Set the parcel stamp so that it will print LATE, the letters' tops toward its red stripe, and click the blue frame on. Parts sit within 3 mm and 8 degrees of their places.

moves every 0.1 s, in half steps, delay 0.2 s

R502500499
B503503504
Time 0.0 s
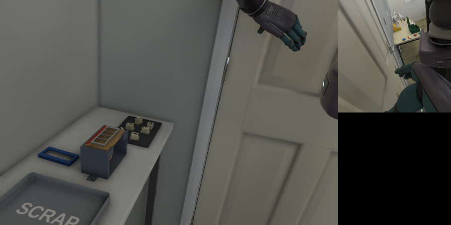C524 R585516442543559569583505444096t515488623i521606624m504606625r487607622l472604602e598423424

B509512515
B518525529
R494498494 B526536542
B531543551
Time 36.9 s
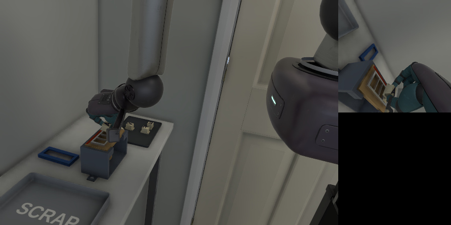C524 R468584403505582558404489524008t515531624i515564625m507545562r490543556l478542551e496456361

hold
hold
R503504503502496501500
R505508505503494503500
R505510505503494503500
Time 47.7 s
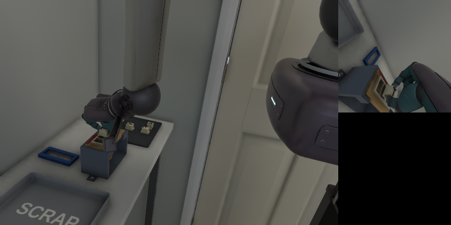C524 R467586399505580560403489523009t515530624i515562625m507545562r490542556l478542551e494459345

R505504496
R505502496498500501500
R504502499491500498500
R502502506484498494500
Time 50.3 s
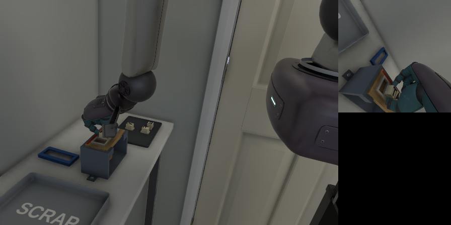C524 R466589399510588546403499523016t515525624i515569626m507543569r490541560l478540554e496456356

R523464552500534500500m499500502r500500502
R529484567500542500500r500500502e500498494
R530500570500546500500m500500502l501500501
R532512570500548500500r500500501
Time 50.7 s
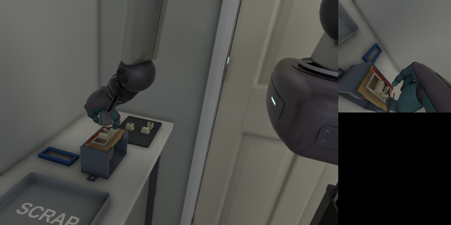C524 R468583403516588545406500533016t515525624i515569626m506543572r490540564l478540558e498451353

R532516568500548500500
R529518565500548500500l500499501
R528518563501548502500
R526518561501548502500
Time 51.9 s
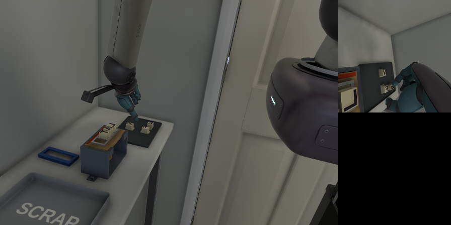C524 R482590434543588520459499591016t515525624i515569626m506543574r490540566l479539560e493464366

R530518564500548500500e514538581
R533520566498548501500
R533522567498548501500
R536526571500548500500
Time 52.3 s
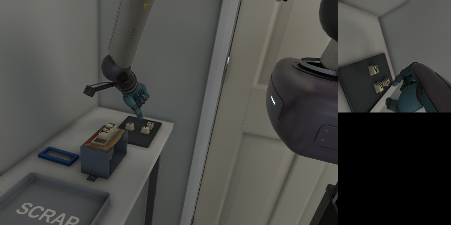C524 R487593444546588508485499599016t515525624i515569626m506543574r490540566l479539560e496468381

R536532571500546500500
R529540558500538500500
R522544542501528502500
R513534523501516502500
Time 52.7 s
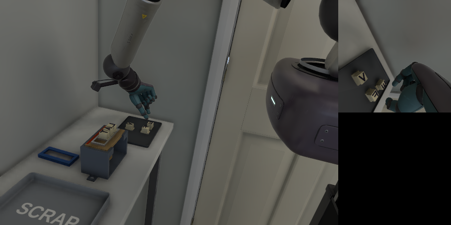C524 R493598455547588494512500599016t515525624i515569626m506543574r490540566l479539560e499476394

hold
hold
R502500499500502500500
hold
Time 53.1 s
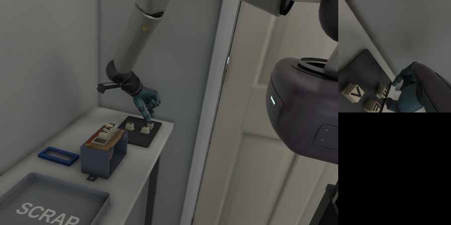C524 R495604460545589488525500597016t515525624i515569626m506543574r490540566l479539560e502484401

hold
hold
R503510497e492516494
R503522495i500498499e492524492
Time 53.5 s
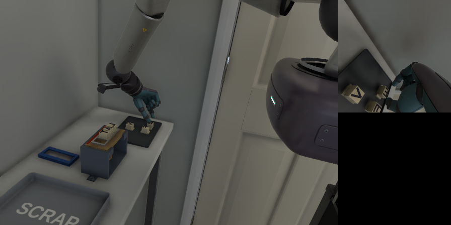C524 R495604460545588488525500597016t515525624i515569626m506543574r490540566l479539560e502484401

R503530495502498499500t500504500i500494499m500501499r500500499l500500499e493532496
R501530498t500499500i499500500m500501500r499500500l501500500e496532499
R501520498t500504499i500496499r500500499l500500499
R501512498500500500500t500499500i500502500m500500501r500500501l500500501
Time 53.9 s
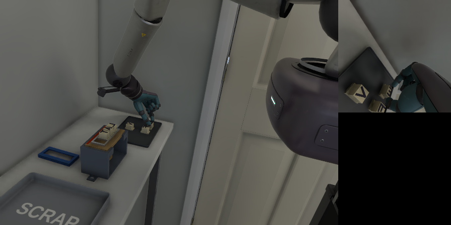C524 R495607460545588489525500597013t515527624i515566625m506543574r490540566l479539559e501487400

hold
R502500499t500502501i500498501
Rt500503501i500497501
Rt500504500i500496500l500500499
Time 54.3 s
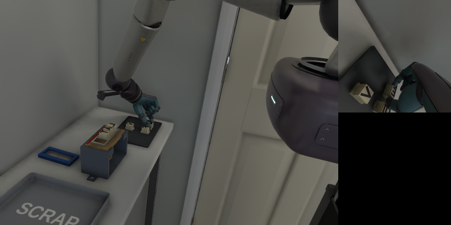C524 R495609460546588489525499597014t515527624i515567625m506544574r490540566l478539560e501489400

Rt500505500i500494500
Rt500503499i500496499
Rt501507498i501492498m500500498r500500498l501500499
Rt501512496i502488495m500500497r500500497l501501497
Rt501514496i502487496m500500497r500500497
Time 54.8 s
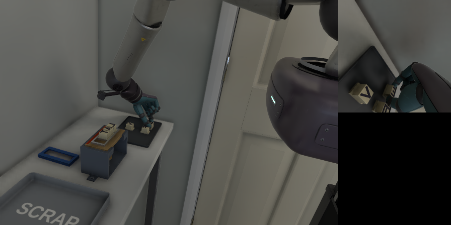C524 R495609460546588489525500597009t515529625i515563626m506544574r490540566l478539559e501489400

R501494498m500500497r500500497l501500497
R501476498500496500500m500500497r500500497l500500498
R499450496500490500500m500500497r500500497l500500498
R495424489501478498500m500500497r500500497l500501498
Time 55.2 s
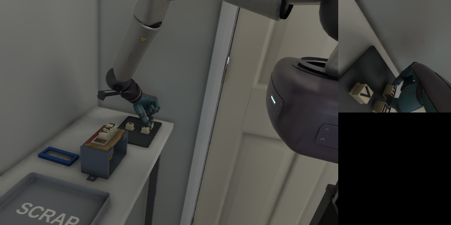C524 R496609460546588489525500597008t515530624i515562625m506544571r490540562l479539556e501489400

R492406477501466496500e488406451
R487404462503458495500m500500497r500501497l500501498
R482408449503454495500
R478420438503452495500m500500497l500501498
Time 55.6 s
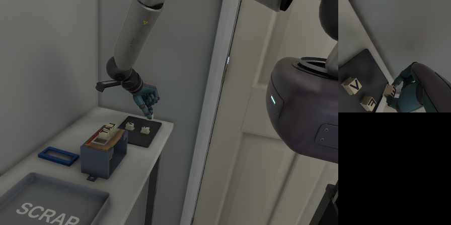C524 R494597458548588495512499599008t515530624i515562625m506544567r490540559l479540553e500479397

R474432430503452495500m500500497r500501498
R471446425503452495500
R470454421503452497500e488452399
R469464419503452497500m500501499r499502499
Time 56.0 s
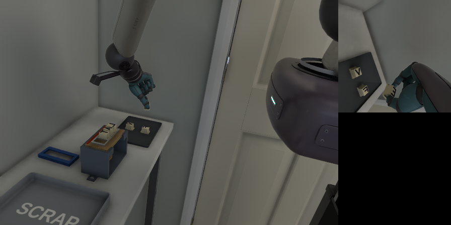C524 R490584449549586510485497599008t515530624i515562625m507544563r490541557l478541551e498463383

R470470417505454496500
R470476417505454496500
R469480417504454499500
R469484417504452499500e500494390
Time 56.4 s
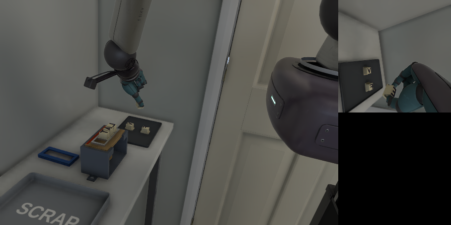C524 R485579436546585525459495591009t515530624i515562625m507545562r490543556l478542551e496456367

R470486417504452499500
R470488415506452498500
R469488413506452498500
R469490413504452499500
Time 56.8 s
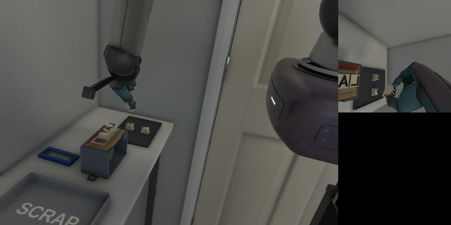C524 R479576423538584539436494576009t515530624i515562625m507545562r490543556l478542551e496454349

R469490413504452501500
R466494410504452501500
R466500408504452501500
R466518410504452501500
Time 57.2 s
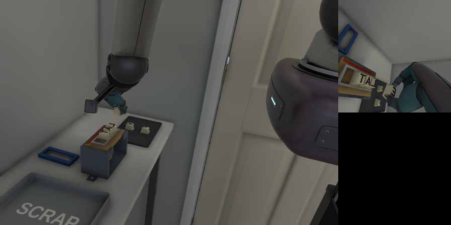C524 R473574409526582551417492556009t515530624i515562625m507545562r490543556l478542551e499453336

R471538419504454501500
R479554439502462501500
R488558464501474502500
R496544485501486502500
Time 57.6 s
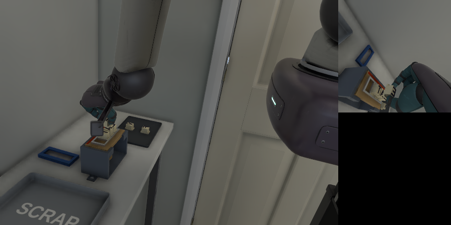C524 R467577395512580558406491532009t515530624i515562625m507545562r490543556l478542551e500453331

hold
hold
hold
hold
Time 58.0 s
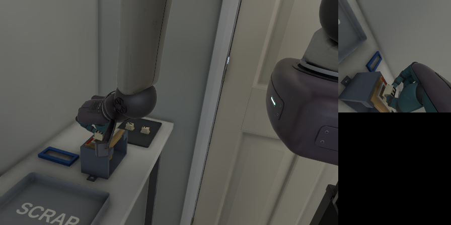C524 R465584392506580559403490524009t515530624i515562625m507545562r490543556l478542551e496460331

R503500503
R504500505
R502500508501500502500
R503502510501500504500
R503502510
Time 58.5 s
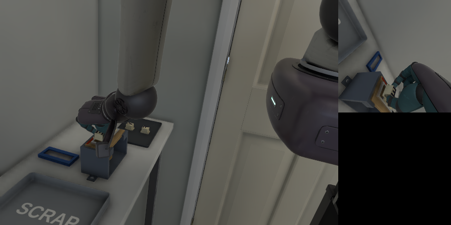C524 R465585392506580559403490523009t515530624i515562625m507545562r490543556l478542551e496460332

R502504508
hold
R503506503
R502508501
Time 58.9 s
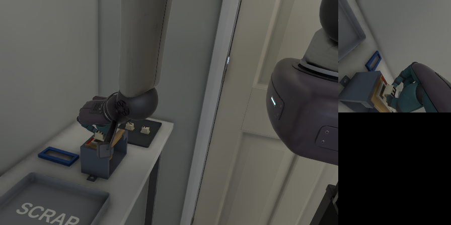C524 R465585393505580560404488523009t515530624i515562625m507545562r490543556l478542551e495461332

R504508499
R504506499
R505504496
R505502496
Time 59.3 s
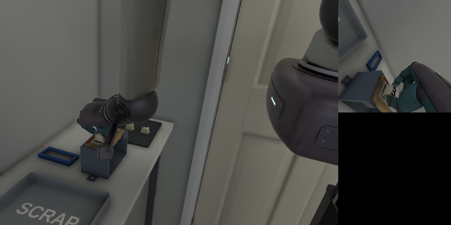C524 R465586393505580560404488523009t515530624i515562625m507545562r490543556l478542551e495463333

R504502499493498498500
R501502504484498494500
R500504508477498492500
R499504511476500490500
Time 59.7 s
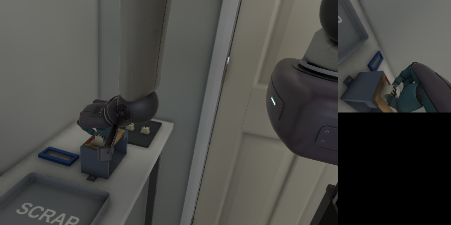C524 R466587393505581559403489523009t515530624i515563626m507545562r490543556l478542551e495463333

R500504508481500491500
R500504506486500494500
hold
hold
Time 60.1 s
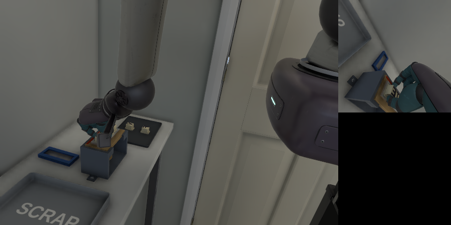C524 R465588394509587548403497524009t515530624i515563626m507545562r490543556l478542551e495458341

hold
hold
Rt501510498i502490497
Rt500503499i500497499
Rt500499500i500501500
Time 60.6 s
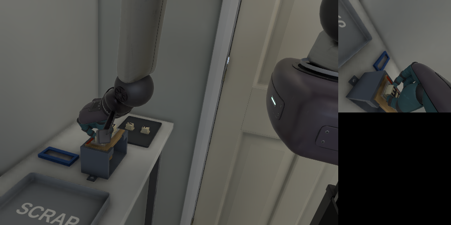C524 R465589394510588546403499524009t515530624i515563626m507545562r490543556l478542551e495457344

Rt500497500i500503500
Rt500496500i500505500
hold
Rm500499503r500498502l500499502
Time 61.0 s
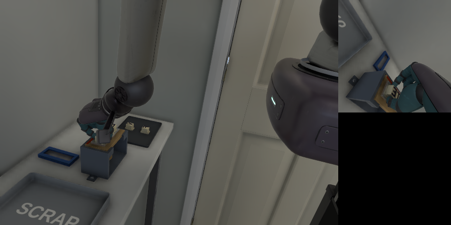C524 R465589394510588546403499524012t514528624i515565626m507545562r490543556l478542551e495457344

Rm500498507r500499504l501497503
R502494501500498500500t501495500i500505500m500499509r500498507l501498505
R501478502498494501500t501484500i500516500m500499507l500499503
R499462502496488501500i500514500m500500505r500500504l500500502
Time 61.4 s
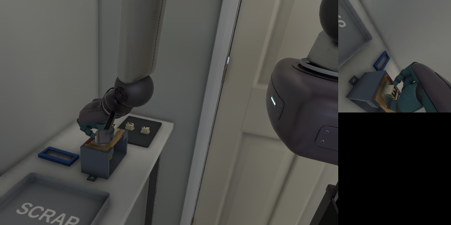C524 R465589394510588546403499524016t514525624i515569626m507543567r490542559l478539554e495457344

R491452507492476502500r500500502l500500502
R482452509490466503500r500500502
R470466513486458502500r500500502l501500502
R463482515485456500500r500500502l501500502
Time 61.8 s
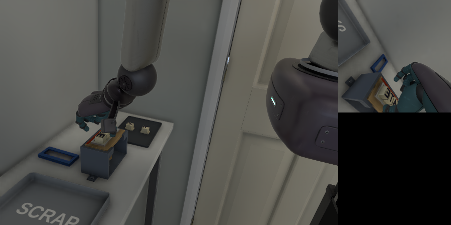C524 R464583394506589545401499515038t515510624i515584626m507543574r490541564l478539557e497452348

R459496516485454500500r500499501
R459506516485454500500
R461514515483454499500
R463518515483454499500
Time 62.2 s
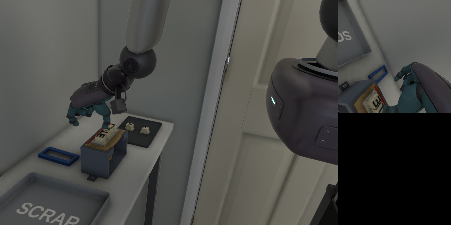C524 R457581396495592538400499491039t515509624i515584626m507543574r490540566l479539559e502446366

R464520514484454496500
R466522514486456496500
R472520512488462495500
R480518510491468496500e579572648
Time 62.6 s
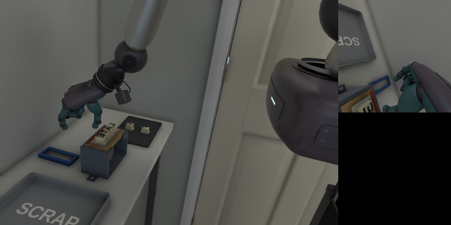C524 R451584397489595528406499465039t515509624i515584626m507543574r490540566l479539559e508449388

R487524497490472494500e605606666
R483514505493476498500e637652678
R475506515494476500500e661704667
R469498530496476501500e645718623
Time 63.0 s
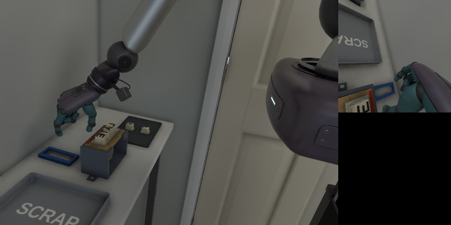C524 R447589397488597520415500448039t515509624i515584626m507543574r490540566l479539559e519460411

R468502528493470498500e600700567
R470512519490464494500
R468522511488458493500
R469528507487454491500
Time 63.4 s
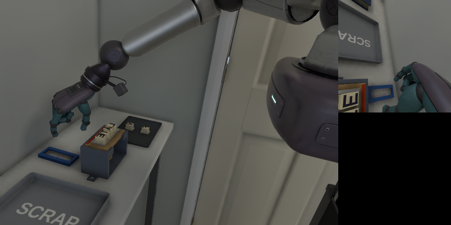C524 R442590400487598515423500436039t515509624i515584626m507543574r490540566l479539559e541492433

R471532506489454491500
R473538506490454488500
R474542505492454488500
R476546505492452488500
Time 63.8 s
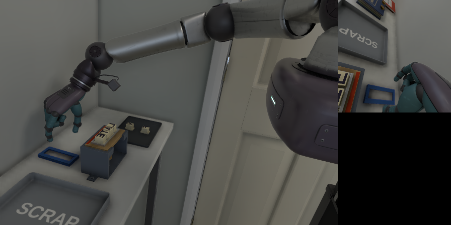C524 R437595402490599506441499419039t515509624i515584626m507543574r490540566l479539559e539512431

R480550503493456490500
R488552501495462491500
R494548500496472493500
R500532500
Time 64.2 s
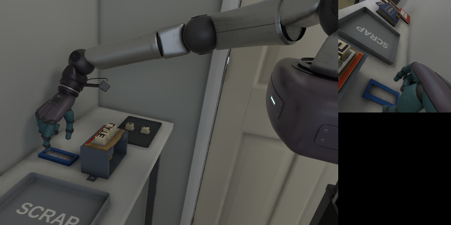C524 R433603403496600499464498407039t515509624i515584626m507543574r490540566l479539559e525520421

hold
hold
hold
hold
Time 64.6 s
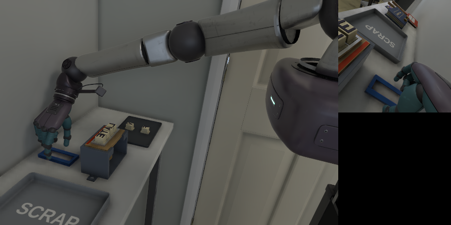C524 R433608403499600498473498404039t515509624i515584626m507543574r490540566l479539559e516524411

hold
hold
R501498498
hold
hold
R501498498
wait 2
R503508497
R503518497t500501500
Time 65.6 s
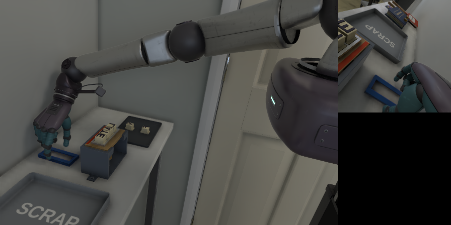C524 R432608402499600498473498404039t515509624i515584626m507543574r490540566l479539559e516524411

R503524497t500506500i500495500r500500499
R501522498t500501500i500501500r500501500
R501514498t500506500i500495500
Rt500498500i500501500r500500501
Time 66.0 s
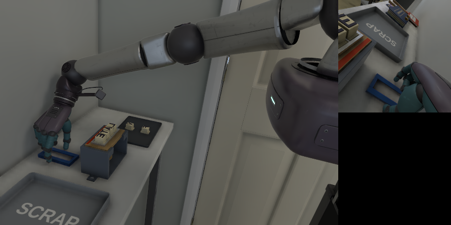C524 R433611402499600498473498404035t515512624i515582626m507543574r490540566l479539559e515525410

hold
Rt499504500i500495500
Ri500495500
Ri500495500
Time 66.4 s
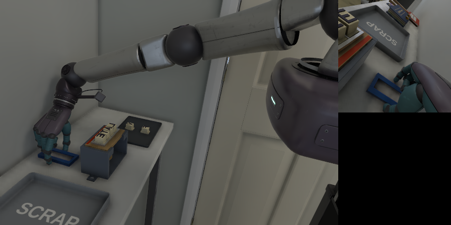C524 R432612402499600498473498404035t516513624i515582626m507543574r490540566l479539559e514526408

Rt500505500i500494500
Rt500504500i500494500
Rt499500500i500498500
Rt500506500i501495499r500500499
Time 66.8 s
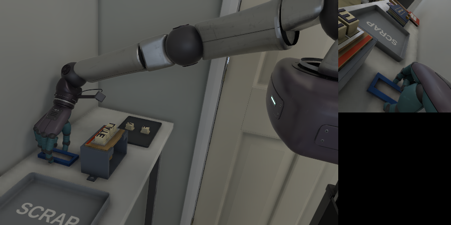C524 R432612402499600498473498404029t515515624i515575626m507543574r490540566l479539559e514526408

Rt500512499i501489498m500500497r500500497l500500498
R504498499500500500500t501516498i502486497l501500497
R502480499500506500500i501487497m500500497r500500497
R502458499500514500500t501518497i502486497m500500497r500500497l501501497
R504438499498526501500m500500497r500500497e555472562
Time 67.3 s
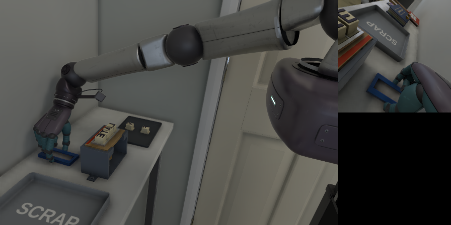C524 R432612402499600498473498404028t515515625i515572625m507543571r490540564l479539558e514526408

R508430500498536501500m500500497r500500497l500500498e568468570
R512428499499544502500t501516498i501485497m500500497r500500497l500500498e574468573
R514430498499548502500e577460568
R518434497497550503500m500500497r500501497l500501498
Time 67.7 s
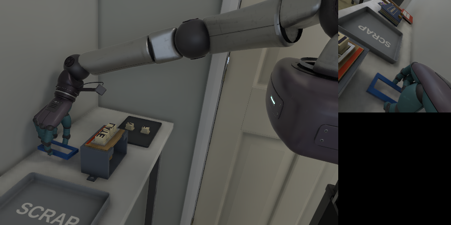C524 R433604402499600498461498408027t515516624i516573625m507543568r490540561l479540555e522522417

R520438498497550503500
R525442499497550503500
R527446499499548502500t501516497m500501499r500501499l500501499
R533450499499548502500
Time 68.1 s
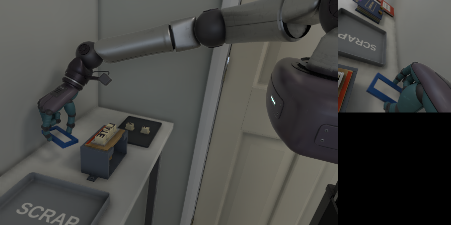C524 R435594402498600498438497422027t515516625i515573625m507543564r490541557l479540552e534515428

R535454499499550502500
R541458499499550502500m500501499r499501499
R546462500501550502500e516374506
R549468499501548502500e494354487
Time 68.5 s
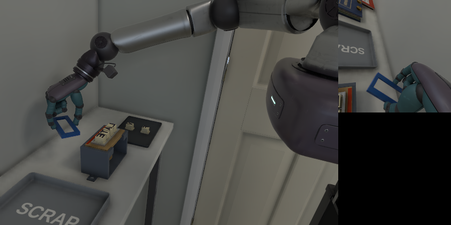C524 R439585402496600499419496442027t515516624i515573626m507544563r490541557l478541551e543502434

R551476496501546502500e455318450
R550482492498540501500e408296401
R545482496496536501500e385310366
R540478501499534502500e394350359
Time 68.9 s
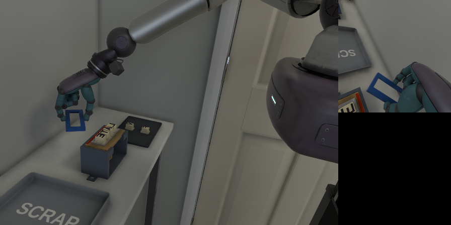C524 R446580403494600501406495466028t515516624i515573626m507545563r490542556l478541551e543478433

R541478507501538504500e413390367
R548480509503542503500e430418376
R557488509503548503500
R562498507502550501500
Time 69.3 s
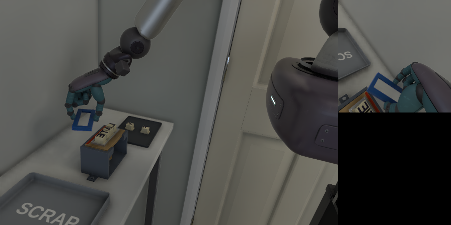C524 R453578401494600500401494486028t515516624i515573626m507545563r490542556l478541551e526451412

R556516507502546501500
R543534507502538501500
R526538505502526501500
R515526502502514499500
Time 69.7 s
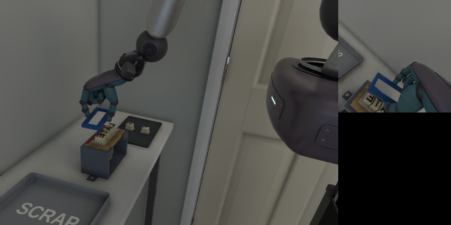C524 R462578402493600503401492512028t515516624i515573626m507545563r490542556l478541551e517443396

hold
hold
hold
hold
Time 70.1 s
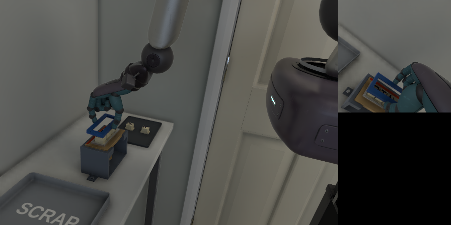C524 R465582403493600505403492523028t515516624i515573626m507545563r490542556l478541551e512447392

R502500499
R504502499
R508506498
R510508497500502500500
R510510497
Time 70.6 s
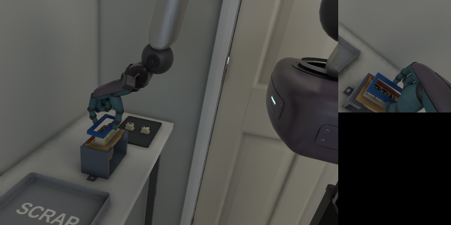C524 R466583403493600505403492523028t515516624i515573626m507545563r490542556l478541551e512447392

R508512498
R506514498
R502514499498500501500
R502514499
